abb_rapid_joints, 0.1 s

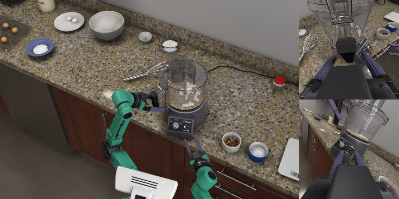R joints 90 -1 -90 96 38 -8 33, 352 352 102, 0 100 -8, 94 3 33, 34. L joints 123 113 -47 115 95 -112 13, 244 535 189, 75 22 -62, 28 -96 0, 80. Torso joints 562. Camera -26 -650 1611, 13 65 -75, 97 -24 -4
T_ROB_R: MoveAbsJ [90.2,-0.6,-89.6,95.8,38.2,-8.2,33.0], vmax, fine, tool0;
T_ROB_R: g_MoveTo 34.1;
T_ROB_L: MoveAbsJ [122.8,112.9,-46.9,114.9,94.6,-111.8,13.2], vmax, fine, tool0;
T_ROB_L: g_MoveTo 80.0;
Set_torso [562.3];

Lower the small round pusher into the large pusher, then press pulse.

T_ROB_R: MoveAbsJ [90.4,-0.5,-89.6,96.0,38.3,-8.3,33.1], vmax, fine, tool0;
T_ROB_R: g_MoveTo 74.1;
T_ROB_L: MoveAbsJ [117.6,115.9,-39.2,115.6,99.3,-113.0,13.7], vmax, fine, tool0;
